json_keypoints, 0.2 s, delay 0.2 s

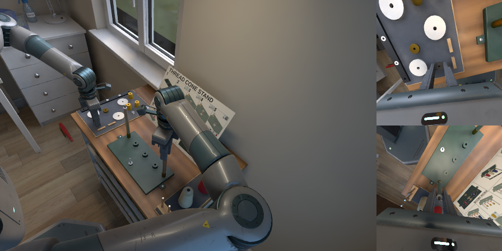R 552 -79 174, 0 0 -100, 88 48 0, 20. L 458 360 21, 0 0 -100, -9 -100 0, 27. Base. Camera 269 -418 798, 52 46 -72, 75 -64 13
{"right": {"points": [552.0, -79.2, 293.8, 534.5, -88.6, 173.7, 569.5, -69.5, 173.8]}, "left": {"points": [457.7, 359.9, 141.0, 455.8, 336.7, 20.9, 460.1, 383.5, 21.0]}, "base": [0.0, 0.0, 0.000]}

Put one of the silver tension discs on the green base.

{"right": {"points": [551.5, -79.7, 334.1, 528.5, -92.2, 214.1, 574.5, -67.1, 214.1]}, "left": {"points": [461.1, 322.4, 200.5, 460.9, 312.4, 80.5, 462.2, 332.4, 80.6]}, "base": [0.0, -0.1, 0.000]}
